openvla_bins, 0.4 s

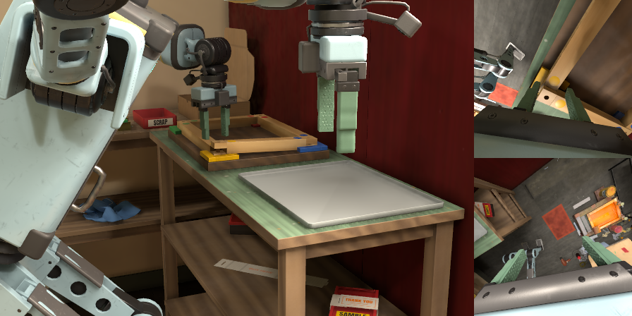R 124 -33 793, 2 97 25, 6 25 -97, 110. L -56 -65 1619, 2 97 25, 80 -17 58, 50. Base. Camera 428, -2 -97 -25

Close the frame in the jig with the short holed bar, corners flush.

128 128 128 128 128 128 255 138 128 125 127 51 108 117 128 128 128
